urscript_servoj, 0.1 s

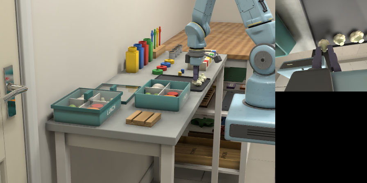R joints 19 21 -6 142 3 20 -37, 343 -129 57, 0 1 -100, -2 -100 -1, 16. Torso joints 521. Base. Camera 54 1686 516, 27 -92 -28, -96 -28 0
servoj([0.3390, 0.3654, -0.1075, 2.4820, 0.0580, 0.3479, -0.6444])
rq_move(197)
set_torso([0.521])
set_base([0.000, 0.000, 0.0000])

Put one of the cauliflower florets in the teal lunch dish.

servoj([0.2565, 0.2756, -0.1480, 2.4479, -0.0167, 0.4916, -0.6002])
rq_move(202)
